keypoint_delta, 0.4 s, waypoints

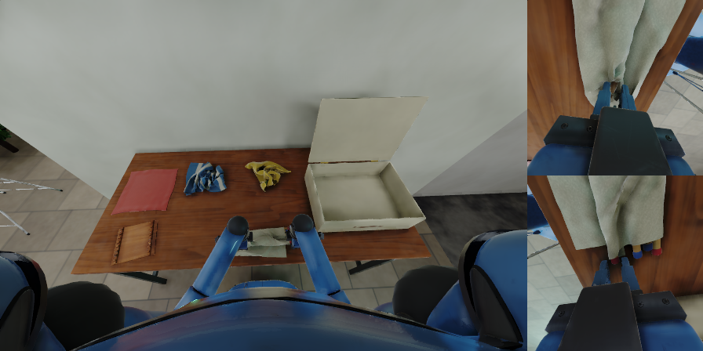R 141 840 239, 0 100 0, -4 0 100, 24. L -90 833 232, 0 100 2, 5 2 -100, 20. Base. Camera 858, 0 80 60, 100 0 0

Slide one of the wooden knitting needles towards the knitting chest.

R500500501500501516501501486 L501508501498500501499501492 B500500500
